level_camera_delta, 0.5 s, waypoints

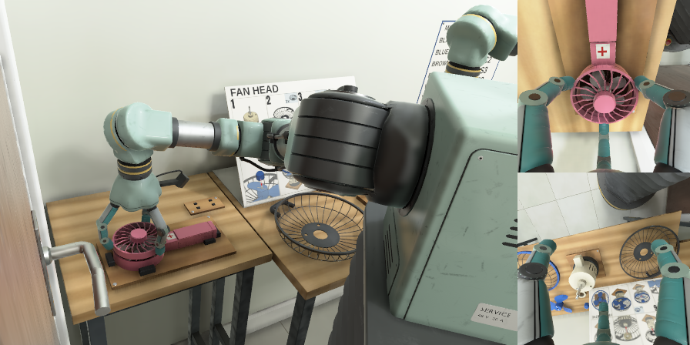R 400 357 760, 0 100 0, -98 0 22, 142, tips 0 -82 147, 71 41 147, -71 41 147. L -185 554 652, -1 100 0, 85 0 -53, 95, tips 0 57 147, 48 -27 147, -48 -27 147. Base. Camera 608, 5 50 86, 99 -10 0

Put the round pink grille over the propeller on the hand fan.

R500500500500500500500 L500504499500500500504t500503500i502499500m498499500 B500501500
